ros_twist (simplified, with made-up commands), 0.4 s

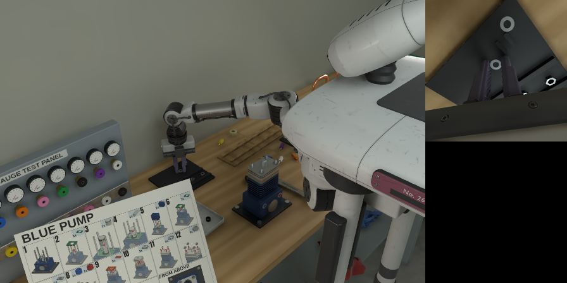R 843 -5 840, 0 0 -100, -49 -87 0, 15. Base. Camera -176 713 1751, 64 -55 -54, -67 -74 -3

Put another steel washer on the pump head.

twist: {linear: {x: 0.000, y: 0.000, z: 0.014}, angular: {x: 0.00, y: 0.00, z: 0.00}}
gripper: {position: 0.012}
cmd_vel: {linear: {x: 0.000, y: 0.000}, angular: {z: 0.000}}
